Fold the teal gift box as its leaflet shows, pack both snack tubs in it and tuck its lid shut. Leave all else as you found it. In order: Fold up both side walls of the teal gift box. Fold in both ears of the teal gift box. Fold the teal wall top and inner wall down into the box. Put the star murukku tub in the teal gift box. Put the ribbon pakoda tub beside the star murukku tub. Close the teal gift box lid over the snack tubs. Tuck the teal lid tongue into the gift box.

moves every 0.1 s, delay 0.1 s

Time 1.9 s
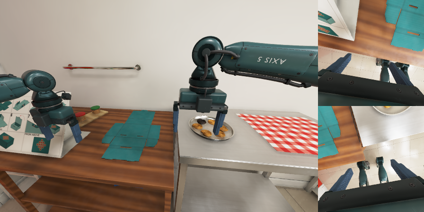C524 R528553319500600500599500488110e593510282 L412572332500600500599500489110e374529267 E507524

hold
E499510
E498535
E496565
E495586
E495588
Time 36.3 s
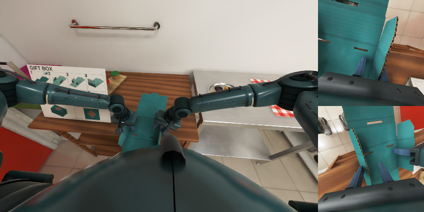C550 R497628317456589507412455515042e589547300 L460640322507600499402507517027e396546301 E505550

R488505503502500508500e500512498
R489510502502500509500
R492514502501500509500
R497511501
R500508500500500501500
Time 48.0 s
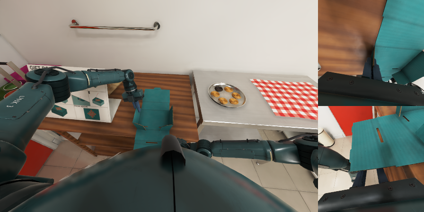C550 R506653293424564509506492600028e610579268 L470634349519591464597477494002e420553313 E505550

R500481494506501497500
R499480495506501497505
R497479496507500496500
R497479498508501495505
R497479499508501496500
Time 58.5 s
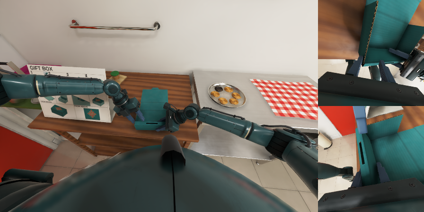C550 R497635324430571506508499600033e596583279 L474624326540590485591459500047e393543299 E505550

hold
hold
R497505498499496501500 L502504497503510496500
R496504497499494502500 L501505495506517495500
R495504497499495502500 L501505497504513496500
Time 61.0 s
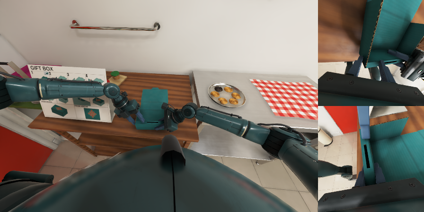C550 R496635325431572503502498600020e595583281 L474627326544588483589455502047e393546299 E505550

R500503502497499502503 L500513503
R500503502498499502511
R502501501
R504499500499500501522 L499511501
R506498498 L499506500
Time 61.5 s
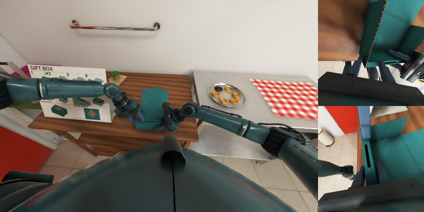C550 R497635324430572502502500600041e596582280 L474627326544588483590456505047e393545299 E505550

R507498497500499501508 L497500500
R506498497 L495493500
R504499497 L493486500500499502500
R503499498 L492481501
L492482502
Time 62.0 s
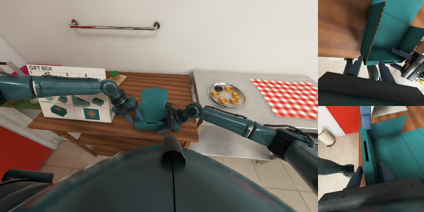C550 R500634322430571501501500600049e598582278 L471621326542589484591458506046e390542297 E505550

R500501500 L495489501
L498497500
hold
hold
hold
R489500502500500496497 L486491501500500505500
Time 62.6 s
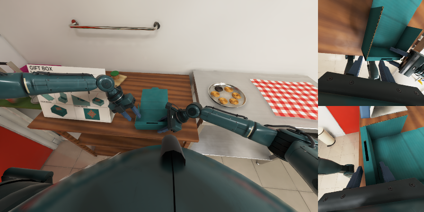C550 R500634322429571501501500600049e598582278 L470618326542589484591459506046e389541296 E505550

R478499505499500493485 L473481500500500510500
R477501505 L467477498502503512500e490480489
R484504503500500498481e486500510 L469478495505508512495e490481488
R492503502 L482483492507512508500e492488490
L493490489507516505489
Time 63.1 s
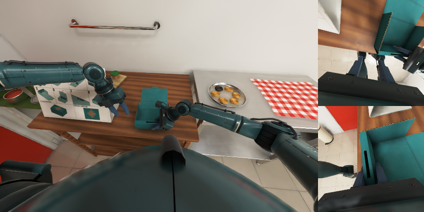C550 R490634325435576501501500600021e590581285 L456607325523596487597476494041e384533290 E505550

L497494488507519505500
R500500500499500500500 L499495488508521505495
R500495498494500500497 L499497487508521504500
R500488496488500500500 L498498487508521504500
R500481495481500500500 L498501487507518504500
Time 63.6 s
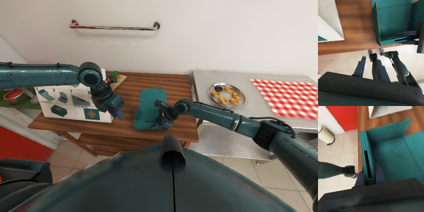C550 R491632324435575494501509600021e589580286 L455605318511599496588488454030e382531288 E505550

R500476495476500500500 L499504489505513503500
R500473497473500500500 L500503493502508501500
R500472500471500501500
R500474503470500501500 L500500500500500500500
R500477505470500500500
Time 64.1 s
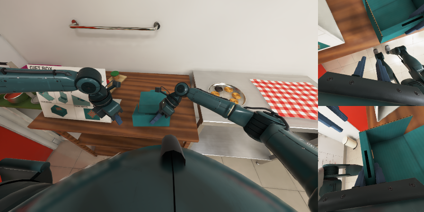C550 R491617323434563459501556583021e580576293 L454606314509600499581492442030e382531287 E505550

R500481507470500500500
R499484510471500501500
R499489510474500501500
R499493508479500500500
R500497505487500500500
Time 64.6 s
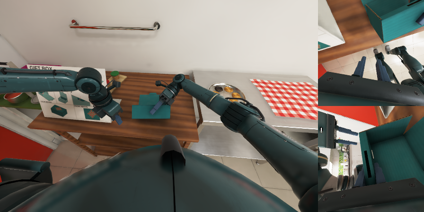C550 R491609328434536434501588547021e560572299 L454606314509600499581493443030e382531287 E505550

R500500501
R500504495506500500500
R500508490515500500500e536508494
R501513487522501500500e545508491 Le501496501
R500518484528501500500e546508487
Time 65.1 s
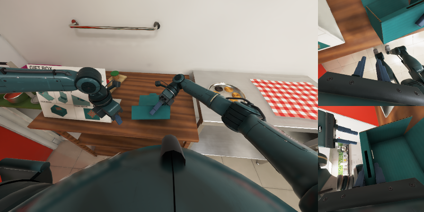C550 R490611325434547441501579562021e570574297 L454605314509600499581492443030e382530287 E505550

R500523485532501500500
R501527488533500500500 L500501499
R501530491533500500500
R500531495532500499500
R500529498528500499500
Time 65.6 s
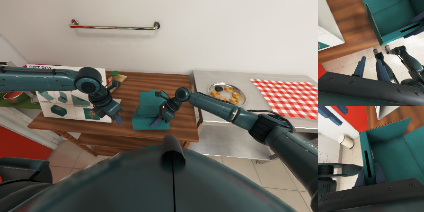C550 R490626319434573480501527596021e588578287 L454605314509600499582492443030e382530288 E505550

R500525501523500500496
R500519502516500500509e507504493
R500511501509500499510
R500505501504500499500
R500501500501500500511
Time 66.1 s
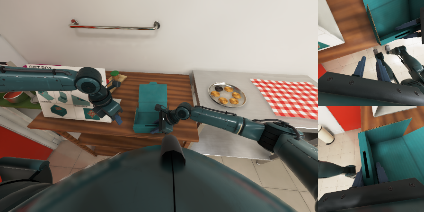C550 R490635319434575501501500600031e592581283 L454605314509600499581492443030e382530287 E505550

hold
R500499500500500500503
R503489500
R508473500
R511464500
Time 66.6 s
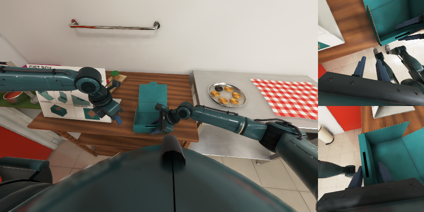C550 R492629319434575501501500600043e594578284 L454605314509600499581492443030e382530287 E505550

R511462500500500499509
R519463501499501499500
R531464504499502500508
R539466505500503500500
R540465506500504499507e529475486
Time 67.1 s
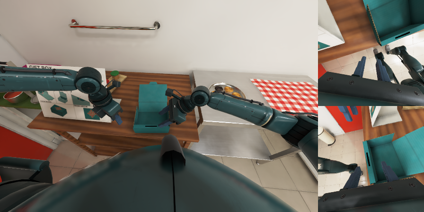C550 R506608321435576503505500600059e606568281 L454605314509600499581492443030e382530287 E505550

R540464506499505499500e528473485
R539463506499505499507
R539464506499505499500
R539464506500505499507
R540464506500505499500
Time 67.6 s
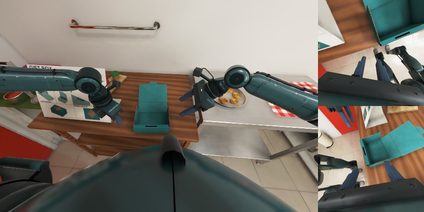C550 R528588324437577509515501599080e620555271 L454605314509600499581492443030e382530287 E505550

R540465506499505499505
R541465507499506499500
R541466507499505499500
R542467506499505499500
R544468506500505499500
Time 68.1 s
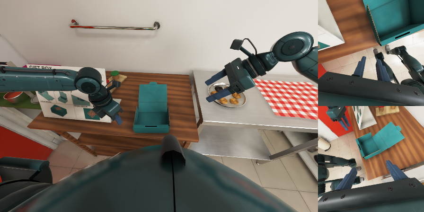C550 R551568327439578514525502597085e627546261 L454605314509600499581492443030e382530287 E505550

R546473507500504499500
R547480507500503500500e506489487
R536488505
R516495502
R502500501
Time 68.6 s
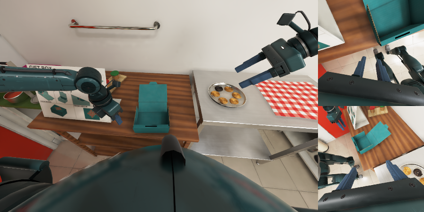C550 R571558330440578517530501595085e630542255 L454605314509600499581492443030e382530288 E505550

hold
hold
hold
hold
B502502504
B504506511
